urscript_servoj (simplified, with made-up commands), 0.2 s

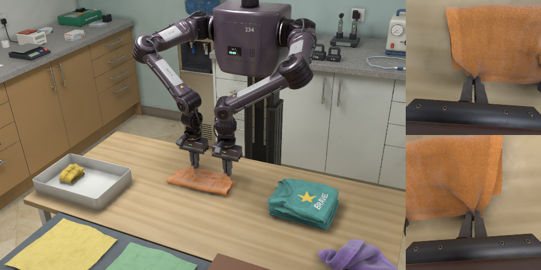R joints 87 21 -124 96 -55 -7 -16, 421 -90 24, 0 0 -100, 0 -100 0, 4. L joints 83 17 -118 92 -60 -8 -16, 422 58 25, 0 1 -100, -1 -100 -1, 4. Torso joints 818. Base. Camera 1732 708 985, -76 -44 -47, -47 88 -5
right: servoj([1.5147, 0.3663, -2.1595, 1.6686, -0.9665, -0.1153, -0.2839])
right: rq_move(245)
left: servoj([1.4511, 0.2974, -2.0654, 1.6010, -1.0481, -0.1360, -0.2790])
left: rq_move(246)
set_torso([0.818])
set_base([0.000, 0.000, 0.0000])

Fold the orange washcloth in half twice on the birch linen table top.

right: servoj([1.5294, 0.3716, -2.1511, 1.6749, -0.9803, -0.1046, -0.2829])
left: servoj([1.4646, 0.3007, -2.0561, 1.6083, -1.0631, -0.1266, -0.2751])
